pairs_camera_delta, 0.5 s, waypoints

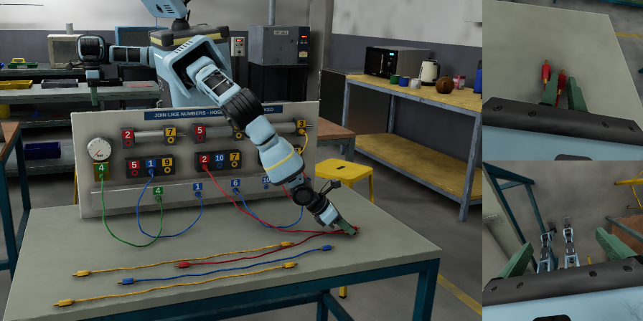R -588 -243 1879, -1 95 30, -32 -29 90, 110. L 343 216 1482, 76 59 27, 9 31 -95, 18. Base. Camera 671, 1 -95 -30

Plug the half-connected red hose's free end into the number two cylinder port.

R: rotation rx=+0.0 ry=+0.0 rz=+0.1 | L: position x=+1 y=+7 z=-5 rotation rx=+0.0 ry=+0.1 rz=+0.0 | base forward=+0 left=+0 turn_left=+0.0
